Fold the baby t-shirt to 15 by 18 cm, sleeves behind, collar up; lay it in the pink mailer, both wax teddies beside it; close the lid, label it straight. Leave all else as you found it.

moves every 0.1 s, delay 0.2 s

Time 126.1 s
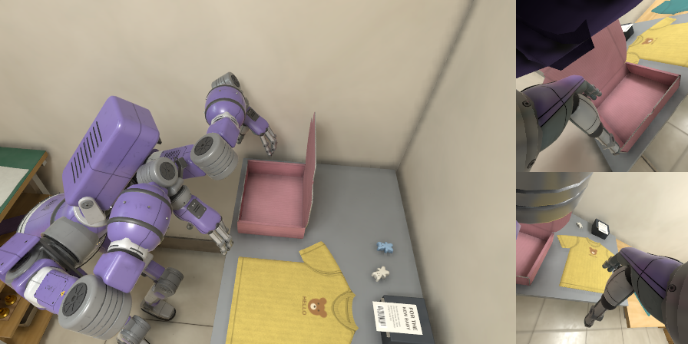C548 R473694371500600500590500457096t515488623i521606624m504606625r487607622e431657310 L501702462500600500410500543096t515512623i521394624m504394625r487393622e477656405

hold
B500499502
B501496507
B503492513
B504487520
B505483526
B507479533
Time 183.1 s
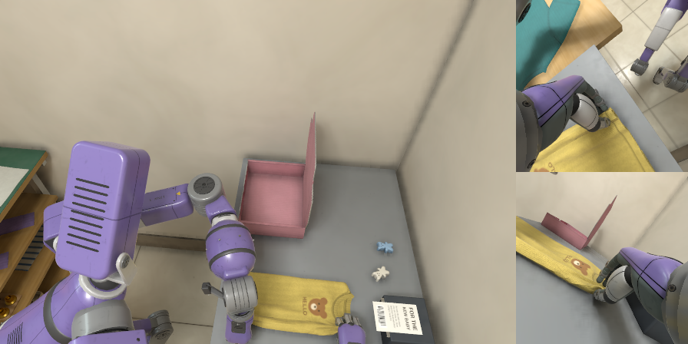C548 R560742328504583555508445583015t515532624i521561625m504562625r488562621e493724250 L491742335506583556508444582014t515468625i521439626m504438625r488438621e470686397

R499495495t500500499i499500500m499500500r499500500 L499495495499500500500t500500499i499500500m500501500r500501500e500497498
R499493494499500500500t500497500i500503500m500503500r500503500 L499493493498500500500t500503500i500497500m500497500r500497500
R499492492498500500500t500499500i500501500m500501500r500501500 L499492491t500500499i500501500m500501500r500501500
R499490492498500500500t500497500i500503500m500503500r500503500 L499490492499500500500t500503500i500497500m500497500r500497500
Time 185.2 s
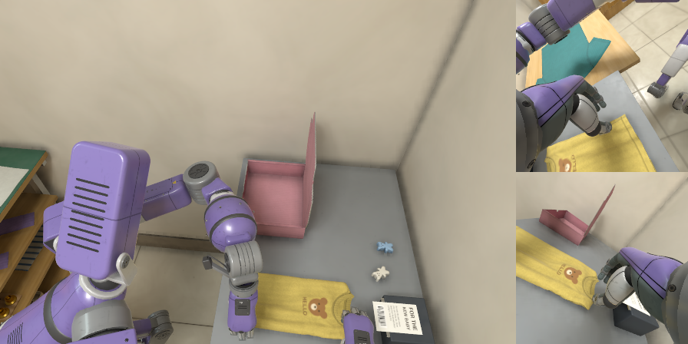C548 R558722321505595530517469594032t514524624i521570625m504571625r487571622e496709247 L493722330500595531501469595032t515477624i521430625m504430625r488429621e467682404

B490522489
B488527486
B487532484
B486533483
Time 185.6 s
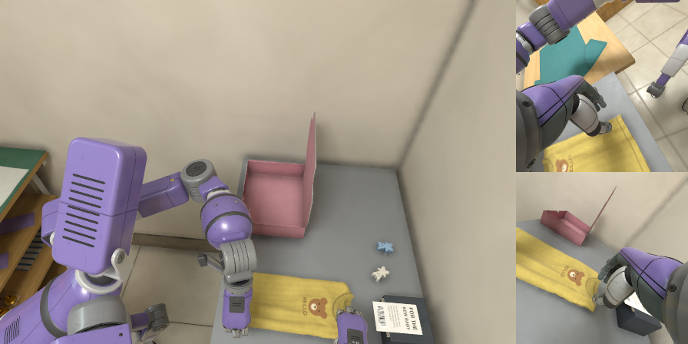C548 R554722322506595530519469593032t514524624i521570625m504571625r487571622e490709249 L488722332501595531503469595032t515477624i521430625m504430625r488429621e464682407

B486533483
B486531484
R500500500 B488527486
B490522488
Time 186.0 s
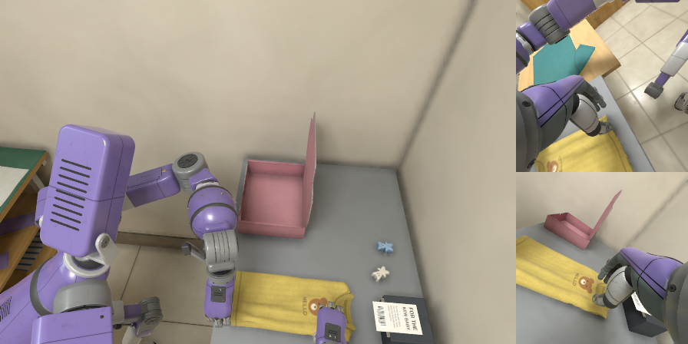C548 R543722324507595530524469592032t514524624i521570625m504571625r487571622e475709255 L478722338503595531507469595032t515477624i521430625m504430625r488429621e458682414

B493516491
B496509495
hold
hold
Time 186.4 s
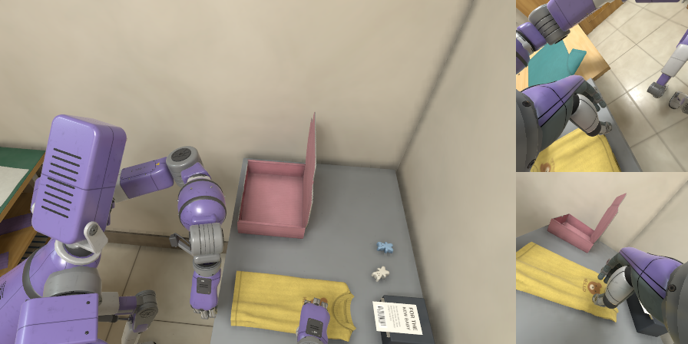C548 R535722327509595530527469591032t514524624i521570625m504571625r487571622e465709260 L470722343504595531511469594032t515477624i521430625m504430625r488429621e453682419

hold
hold
hold
R500500500500502501500 L504500502499497500500
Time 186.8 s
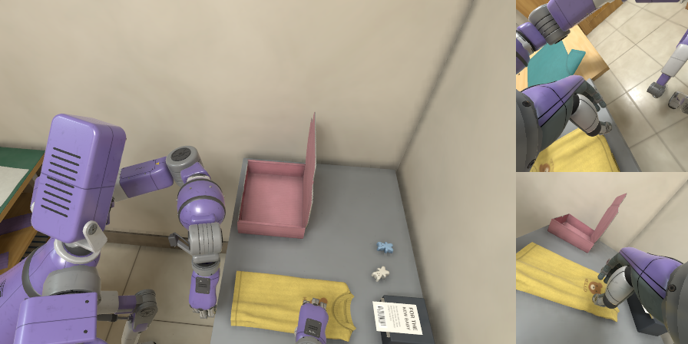C548 R534722326509595530527469591032t514524624i521570625m504571625r487571622e464709260 L470722343504595531511469594032t515477624i521430625m504430625r488429621e453682420

R500500499499504501500t501499500i500501500r500501500 L509500504498494500500t500501500i500499500m500499500r500499500
R499500499499506502500 L515500506497490501500
R498500498499508502500t500498500m500501500 L518500507496488501500r500499500
R498500498498509503500 L520500508496486500500t500501500r500499500
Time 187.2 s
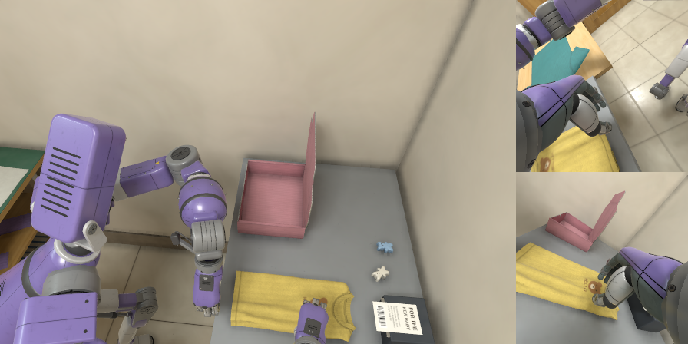C548 R534722326509595529531470590033t515523624i521571625m504571625r487571622e464709260 L473722344502596529505471596033t515477624i521429625m504429625r488429621e453682421

R498500499498509503500i500501500m500502500r500501500 L520500508496486500500t500501500i500499500m500499500r500499500
R499499500499509503500m500501500 L520500508495486501500
R499500499499509502500t500499500i500501500m500501500r500501500 L520500508495486501500t500502500i500499500m500499500r500499500
R498500500499509502500 L520500508496487500500i500499500m500499500e497498508
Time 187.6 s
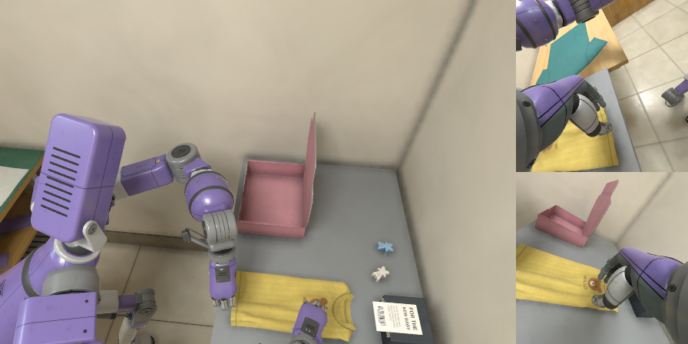C548 R533722326508596525544474586035t515522624i521572625m504572625r487572622e462708257 L481722347495597523486477596035t515478624i521428625m504428625r488428622e452684424

R498500500498509503500t500499500i500501500m500501500r500501500 L520499508496486500500i500499500m500499500r500499500e497499508
R498500500498509503500t500499500 L519499508496486500500r500499500e499502505
R498500500499509503500t500498500i500501500m500501500r500501500 L520500508495486501500t500501500i500499500m500499500r500499500e499503505
R499499500499509502500i500501500r500501500 L520500508495486500500r500499500
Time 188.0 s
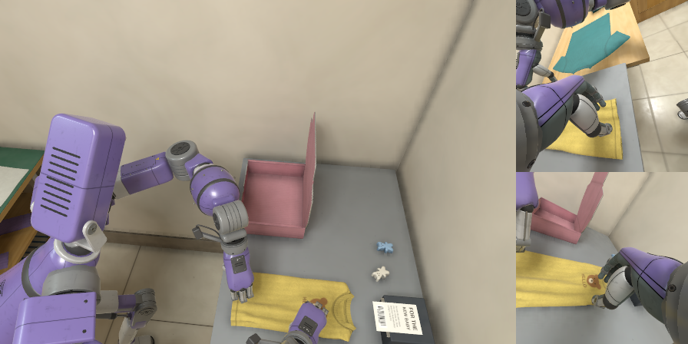C548 R533722325507597522556478580037t515521624i521573625m504573626r487573622e460706256 L489722350490598515466483593037t515479624i521427625m504427625r487427622e451684428

R498500501498509502500i500501500m500501500r500501500 L520500507496487500500i500499500m500499500r500499500
R498500501499510503500 L520500507496487500500
R498500500500511503500i500501500m500501500r500501500 L520500507496486500500t501501500i500499500m500499500r500499500
R498501501500512503500 L519501509496486499500
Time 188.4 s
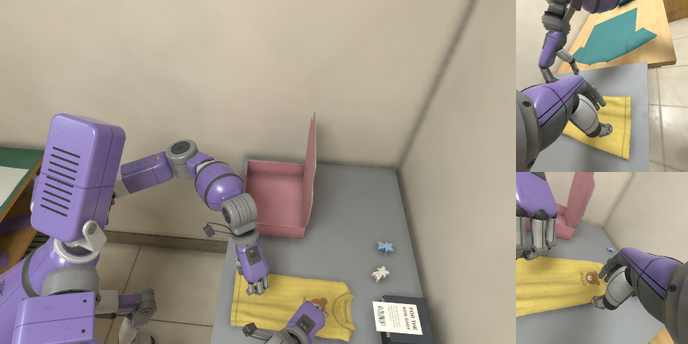C548 R532722326507598519568481571040t515519624i521574625m504574626r487574622e459705255 L498722353487599506448488585039t514480624i521426625m504426625r487426622e450686430

R498501503501512504500t500499500m500501500 L519502509496486499500i500499500r500499500
R499502504501513504500 L520503510495486499500t500501500
R499503505501513504500i500501500r500501500 L521503509495487499500m500499500
R498504506501514503500 L521503509496487498500e498500504
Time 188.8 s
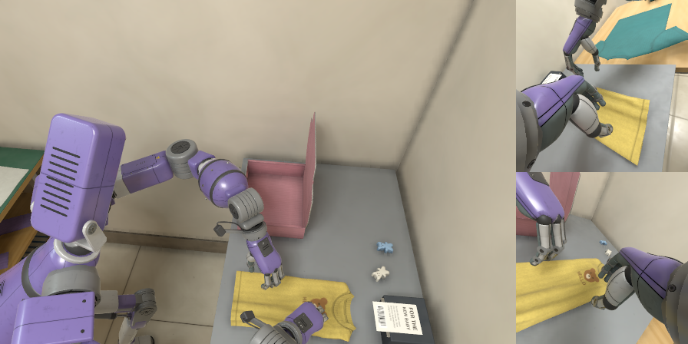C548 R531722326505598519580485558041t515519624i521575626m504575626r487575622e459705254 L506722356488599497432494573040t515481624i521425626m504425625r487425622e450687432

R498504506501514503500t500499500m500501500 L520504509496486498500t500501500i500499500r500499500
R498505507501513504500 L519505508496486498500
R498506507501513504500r500501500 L519507507496486499500t500501500
R498507508502513503500 L519507506496486499500
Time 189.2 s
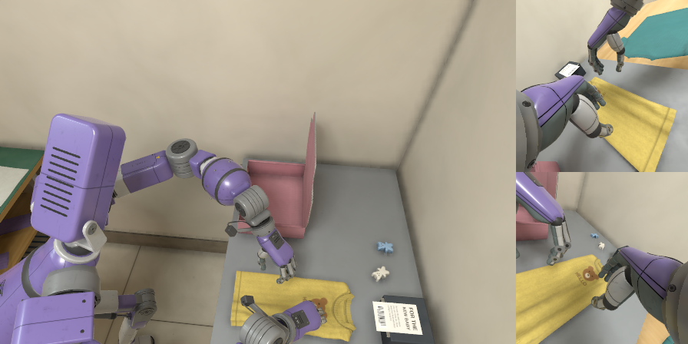C548 R530724329504598519591488540042t515518624i521576626m504576626r487576622e460705255 L515724360491599488418500557042t515482624i521425626m504424625r487424622e449688434

R498507507502513503500e504499504 L518508504496486499500
R497509507501514503500 L518509502496486499500
R497511507501514503500 L516512500497487499500
R497517506500512502500 L514517497498488499500
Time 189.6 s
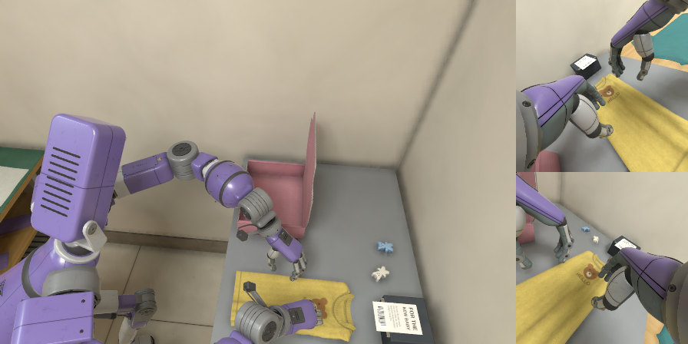C548 R529727332503598521598493521043t515518624i521576626m504576626r487577622e462705257 L523727362496598481408504539043t515482624i521424626m504424625r487424622e449690433

R498521505500511501500 L512520495500489499500e504503490
R498519504500508500500 L509518496500491499500
R499513503500506500500 L505512496500494499500
R499507501 L502507498500497500500
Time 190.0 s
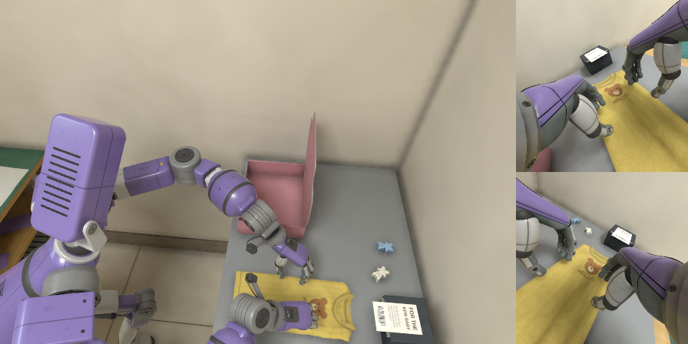C548 R528734335504598521600495503043t515518624i521576626m504576626r487577622e464708260 L529734361500598479403505522043t515482624i521424626m504424625r487424622e451692430

hold
R500500500
L500500500
R500501500 L500501500
R500505500 L501505501
R500510501 L501510501
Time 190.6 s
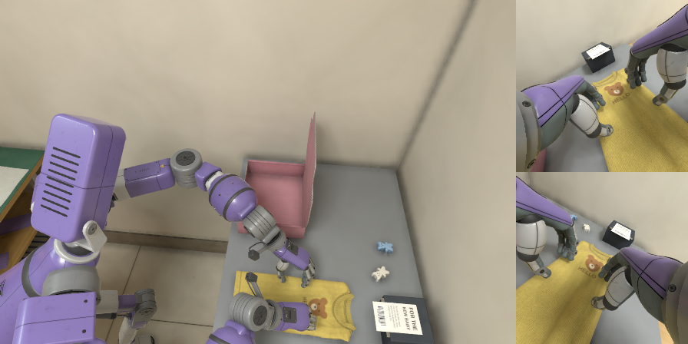C548 R528737335505598521600495499043t515518624i521576626m504576626r487577622e464709261 L530737360501598478402505519043t515482624i521424626m504424625r487424622e452693428

R500513501 L501513501
R499513501 L500512501
L500508500
R500503500
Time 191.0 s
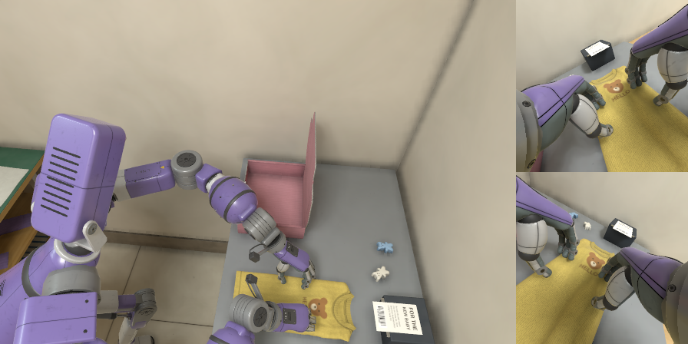C548 R528740335505598521600495499043t515518624i521576626m504576626r487577622e464711261 L531740360501598478402505519043t515482624i521424626m504424625r487424622e452695428

hold
R500500500
hold
L500500500
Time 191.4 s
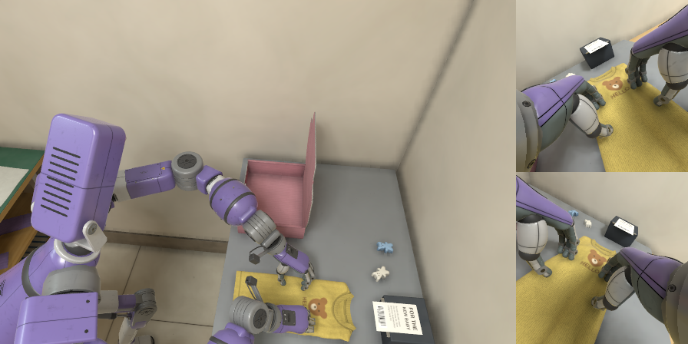C548 R528742335505598521600495499043t515518624i521576626m504576626r487577622e463711260 L531743360501598478402505519043t515482624i521424626m504424625r487424622e452696428

R500502501 L500501500
R500503501 L500503500
R500504501 L500504499
R500504501 L500504499
R500504501 L500504499
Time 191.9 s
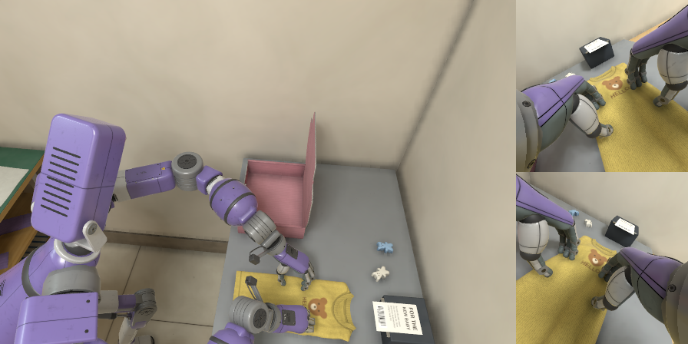C548 R528743336505598521600495499043t515518624i521576626m504576626r487577622e464712261 L531743360501598478402505519043t515482624i521424626m504424625r487424622e452697428

R500504501 L500504499
R500505501 L500504499m500499500
L500505499
Rt501499501 Lm501499500
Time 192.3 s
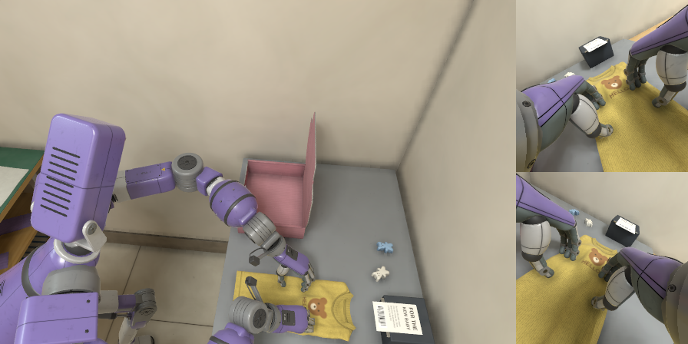C548 R528744336506598521600494499043t514518624i521576626m504576625r487577622e464712261 L531744360502598478402506519043t515482624i521424626m504424625r487424622e452697428

Ri500499500r500498500 Li500501500r500502500
R501505500t501505500i500497500m500498500r500493500 Lt500495500i500504500m500501500r500506500
Rt501510498i500494499m500497499 Lt501489499i500507499m500503500
Rt501511498i500494499m500496499r500494500 Lt501485497i500508498m500504499
Rt500510498i500494499m500496499r500496500 Lt501485497i499508498m500506499r500504500
Rm500497500 Lt500492498r500504500
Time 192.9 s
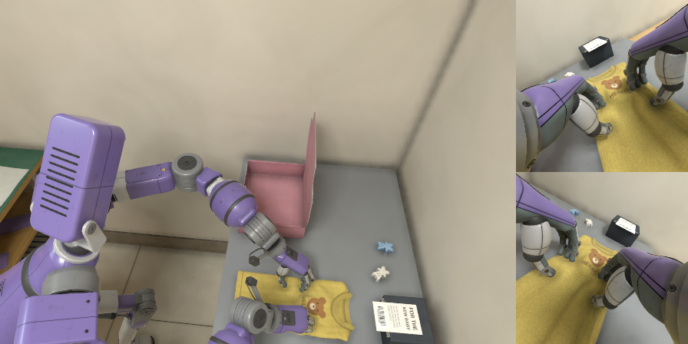C548 R528744336506598521600494499034t516524624i521572625m504574625r487571622e464712261 L531744360502598478402506519034t516476624i521429625m504426625r487428622e452698428

R499504500t499501500r500497500 L500504500t500500501i500501501r500504500
Rt499499501r500497500 Lt499504502m500502501r500503500
R499505500t499497501m500499501r500497500 L499505500t499505502r500503500
Rt500497501i500501501 Lr500503500
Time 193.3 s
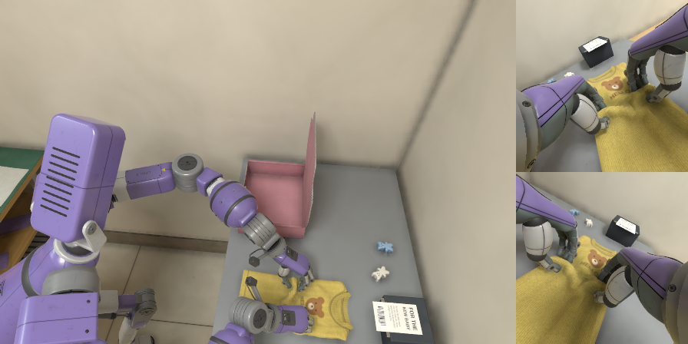C548 R528745336506598521600494499024t516530623i521567624m504570624r487568622e464713261 L531745360502598478402506519020t516467622i521434624m504430624r488433621e452698428

Rr500498500 Lm500501501r500503500
Rt500497501r500499500 Lt499504501i500499500r500501500
Rt499496501i500502500m500501501r500503500 Lt499506501i500497501m500499501r500497500
Rt499495501r500505500 Lt499508501i500496501m500498501r500494500
Rt499495501i500502500r500505500 Lt499508501m500497501r500494500
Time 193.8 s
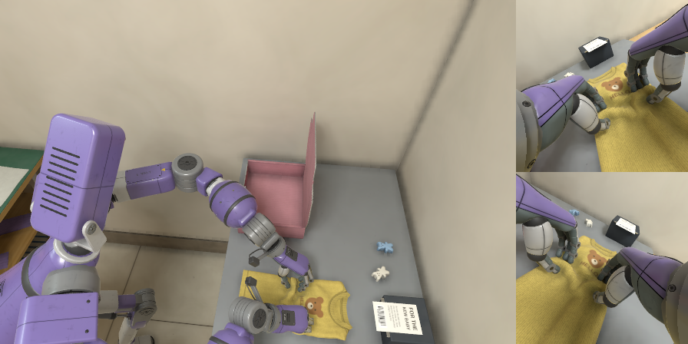C548 R528745336506598521600494499026t516528623i521568625m504569624r487566621e463713261 L531745360502598478402506519022t516470623i521433625m504432625r488435622e452698428

Rt499494501m500501501r500505500 Lt499508501i500498500r500494500
Rt499497501i500499500m500499501r500501500 Lt499505501i500501500m500500501r500498500
Rt500503500i500498500m500500501r500495500 Li500501500
Rt500508499i500496499m500499500 L500505500t499504501m499500501r500500501
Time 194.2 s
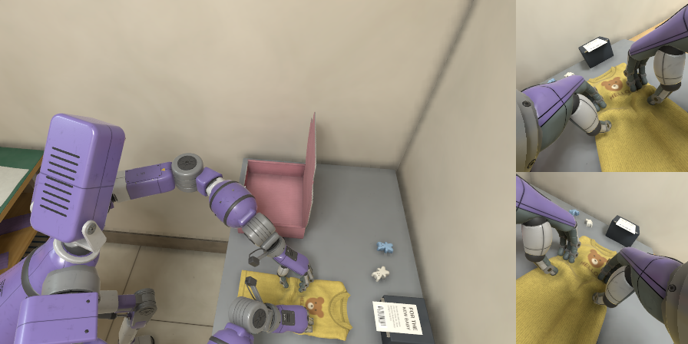C548 R528744336506598521600494499030t516525624i521570625m504570625r488571621e463713261 L531744360502598478402506519029t515474624i521430626m504430625r488429621e452698428

Rt500509498i500495499m500498499r500495500 Lr500500501
Rt500508498i500495499r500497500 Lt499501501i500502500m500502501r500501500
R500505500t500508498i500495499m500497500r500497500 Lt500495499i500505499m500502500r500507500
Lt501487497i500509498m500504499r500507500
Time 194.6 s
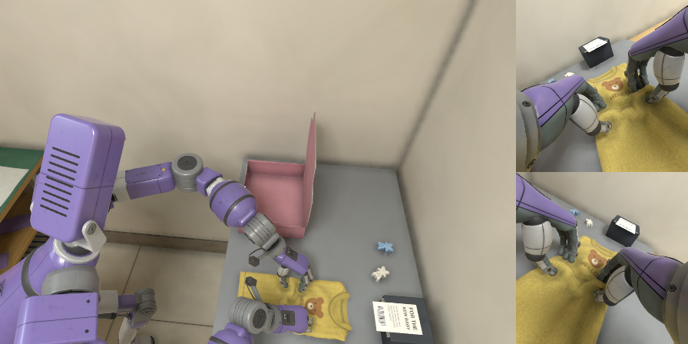C548 R528745336506598521600494499020t516532623i521566625m504568624r488566621e463713261 L531744360502598478402506519029t515475624i521431626m504431625r488429622e452698428

Rt500503500 Lt501482495i500510497m500505498r500507500
R500505500t500502500i500498500m500498501r500498500 Lt501485496i500508498m500505499
Rt500503500i500497500r500498501 Lt501489496i500506498m500504499r500503500
Rt500505498i500496499m500497500r500497501 Lt501490497i499507499m500504500r500503500
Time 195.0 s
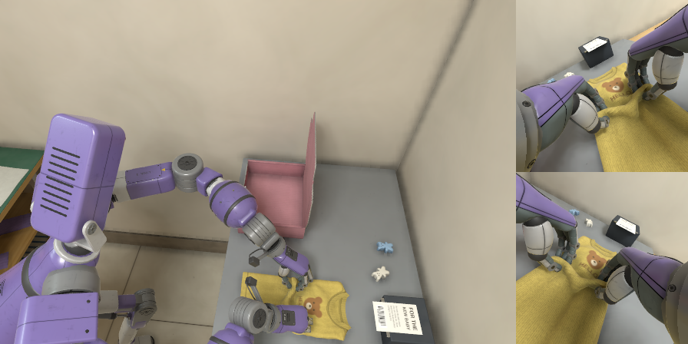C548 R528745336506598521600494499012t516537622i521562624m504566624r488564621e464713261 L531745360502598478402506519010t516462621i521441623m504435624r488437622e452698428

Rt500509497i499494499m500496500 Lt501490497i499508498m500504500
Rt501510496i499493498m500496499r500497500 L500505500t501487495i499510497m500505499r500503500
Rt501512496i499492498m500496499 Lt501486494i500511496m500506498r500503500
Rt501515494i500489497m500495499r500498500 Lr500503500
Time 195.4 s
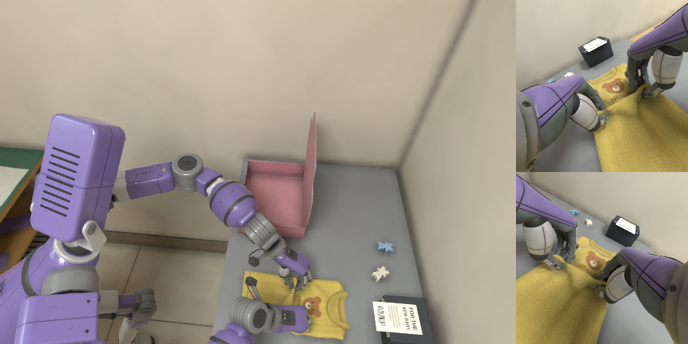C548 R528745336506598521600494499006t516541621i521560624m504562624r488561622e464713261 L531745360502598478402506519004t516459621i520442624m504438624r488440621e452698428

Rt502519491i500487495m500494498 Lt501485494i500512496m500505499
Rt503524488i500483493m500492497r500498500 Lt502481491i499515494m500506498r500502500
Rt503525487i499482493m500492497 Lt503476488i499518493m501508498
Rt503527486i499481492m500491497 L500506500t503473486i498520492m501509497r500502500
Rt503529484i498479491m500490497r500499501 Lt503471485i498521491m501510497
Rt503530483i498478491r500498501 Lt503470483i499522490r500502500
R500506500i499477490m501490496 Li501524489m500510496r500502501
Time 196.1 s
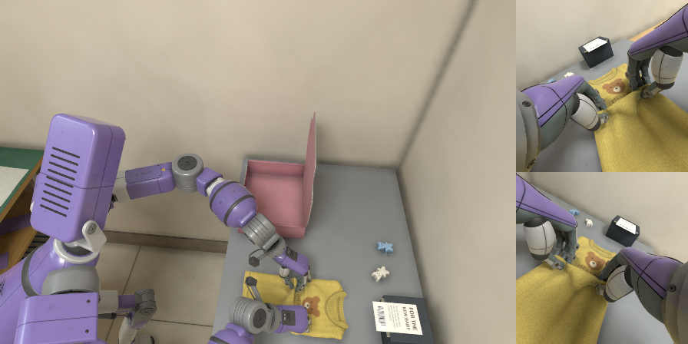C548 R528745336506598521600494499003t517543621i521560625m504560623r488557621e464713261 L531745360502598478402506519002t517458621i521442625m505441624r488443621e452698428

Rm501490496 L500505500t502470483i498524489m500511496r500503500
Rt505530482i504476490r500499500
R499506500
Rm501490496 Lt502469482i497525489m500511495
